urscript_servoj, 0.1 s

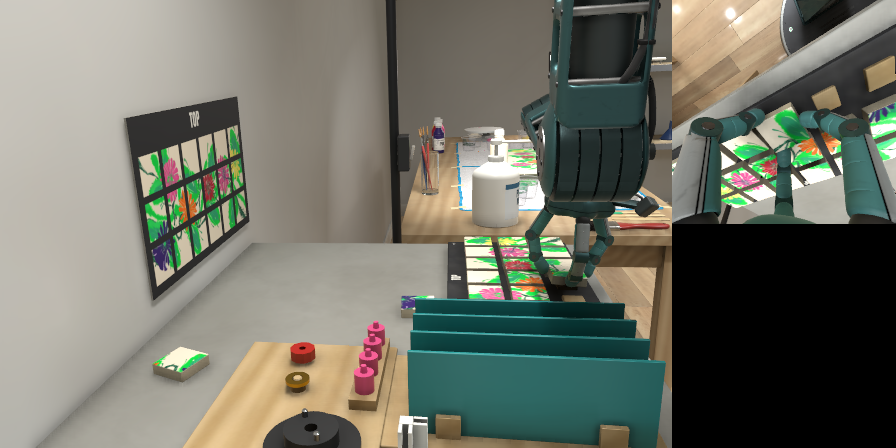R joints 91 -2 100 -30 -77 -119, 33 -325 39, 8 -1 -100, 86 51 7, 50, tips 0 -35 152, 25 14 151, -31 18 152. Torso joints 838. Base. Camera 205 553 366, 20 -94 -27, -98 -19 -5
servoj([1.5883, -0.0330, 1.7507, -0.5166, -1.3498, -2.0842])
rq_move(169)
set_thumb([0.000, -0.035, 0.152])
set_index([0.025, 0.014, 0.151])
set_middle([-0.031, 0.018, 0.152])
set_torso([0.838])
set_base([0.000, 0.000, 0.0000])

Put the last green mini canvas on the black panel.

servoj([1.5932, -0.0341, 1.7334, -0.5115, -1.3302, -2.0782])
rq_move(195)
set_thumb([0.000, -0.022, 0.148])
set_index([0.016, 0.010, 0.148])
set_middle([-0.016, 0.005, 0.145])
set_base([0.000, 0.000, -0.0004])
